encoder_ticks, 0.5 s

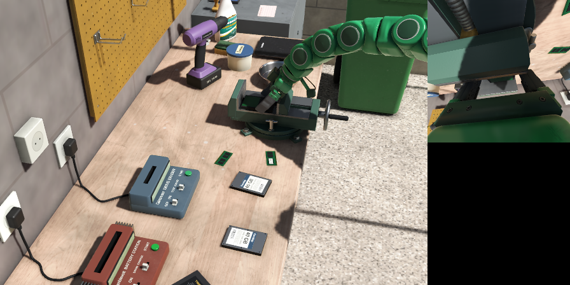R joints -39 14 30 12 -25 15 -32, 886 48 92, 52 24 -82, -42 91 -1, 83. Camera 102 1218 984, 52 -61 -60, -77 -64 -1
1606,2203,2393,2186,1765,2216,1680,83

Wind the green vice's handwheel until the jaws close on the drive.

1611,2203,2353,2159,1762,2284,1717,44
